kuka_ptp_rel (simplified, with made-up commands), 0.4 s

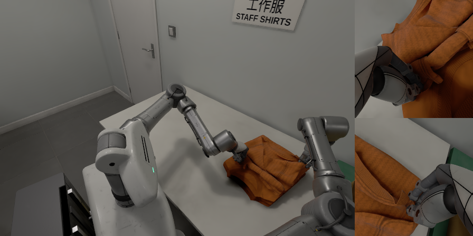R joints 87 32 -64 59 80 -91 43, 782 -135 128, -45 0 -89, 89 0 -45, 0, tips 19 50 131, 27 63 136, 7 60 136, -11 53 132. L joints 86 49 -93 127 43 -78 106, 604 61 48, 3 -1 -100, -100 0 -3, 0, tips 20 -55 131, 27 -60 136, 6 -46 130, -11 -52 132. Torso joints 589. Base. Camera 52 -257 792, 40 67 -63, 85 -53 -2

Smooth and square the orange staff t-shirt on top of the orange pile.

L: PTP_REL {A1 -0.28, A2 0.23, A3 0.01, A4 1.51, A5 -0.45, A6 -0.98, A7 0.85}
